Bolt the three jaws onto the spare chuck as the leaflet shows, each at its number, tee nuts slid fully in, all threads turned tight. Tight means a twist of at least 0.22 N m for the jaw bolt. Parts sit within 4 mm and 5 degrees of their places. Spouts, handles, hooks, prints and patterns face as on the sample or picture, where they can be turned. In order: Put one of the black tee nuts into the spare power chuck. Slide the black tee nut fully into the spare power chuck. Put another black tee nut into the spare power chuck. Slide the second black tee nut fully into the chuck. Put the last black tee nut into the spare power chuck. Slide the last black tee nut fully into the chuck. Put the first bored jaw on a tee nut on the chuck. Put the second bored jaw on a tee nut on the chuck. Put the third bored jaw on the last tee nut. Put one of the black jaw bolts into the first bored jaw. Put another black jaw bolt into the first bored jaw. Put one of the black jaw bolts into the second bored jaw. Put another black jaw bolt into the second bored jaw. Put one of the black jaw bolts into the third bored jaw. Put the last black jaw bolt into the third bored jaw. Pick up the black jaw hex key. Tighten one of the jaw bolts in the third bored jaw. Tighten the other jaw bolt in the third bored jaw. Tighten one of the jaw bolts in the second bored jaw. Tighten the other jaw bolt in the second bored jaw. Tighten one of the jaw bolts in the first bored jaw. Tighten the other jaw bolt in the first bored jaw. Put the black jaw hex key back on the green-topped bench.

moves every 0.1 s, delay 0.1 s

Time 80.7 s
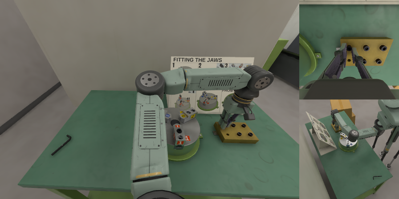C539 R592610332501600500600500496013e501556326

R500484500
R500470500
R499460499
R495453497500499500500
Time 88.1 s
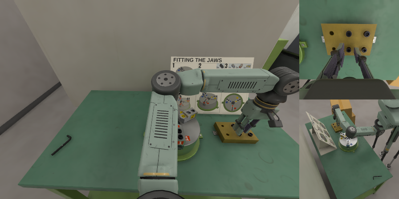C539 R604609322500600500600500497028e514556326

R500504500
R500502500
hold
hold
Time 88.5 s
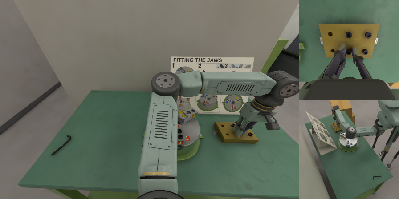C539 R604611322500600500600500497014e514557326

R500500500500500500494
hold
hold
R500494500500500500504
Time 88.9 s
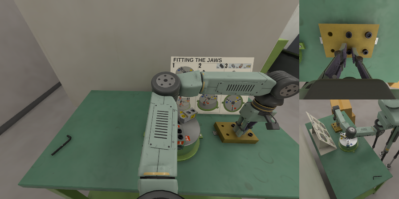C539 R604611322500600500600500497013e514557326

R500485500
R500472500
R499462500
R495456501500502500500
